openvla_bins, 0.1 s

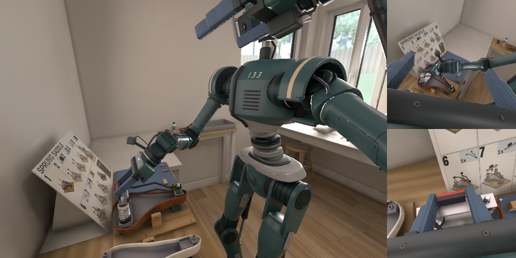R -239 187 586, -72 68 -11, -37 -25 89, 44. L 57 -166 324, -66 14 73, 71 -19 68, 110. Base. Camera 480, -2 -96 -28

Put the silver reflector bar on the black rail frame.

128 128 128 128 128 128 126 128 128 128 128 128 128 255 128 128 128
